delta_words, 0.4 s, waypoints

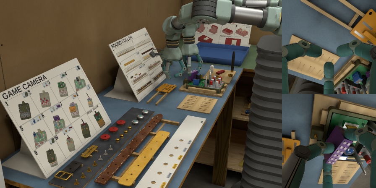R 254 581 1697, 9 99 -10, 75 -13 -65, 36, tips 0 2 142, 35 16 145, -34 16 145. L 138 551 1531, 0 100 0, -58 0 81, 27, tips 0 22 133, 18 -10 132, -18 -11 133. Base. Camera 663, 0 38 92, 100 0 0

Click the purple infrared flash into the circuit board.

R left 4 down 1 near 7 tipnear 4 ccw 16 tipright 7 close 15t500508494i469491489m530491489 L open 1t500500501i500500499m500500500 B500500500
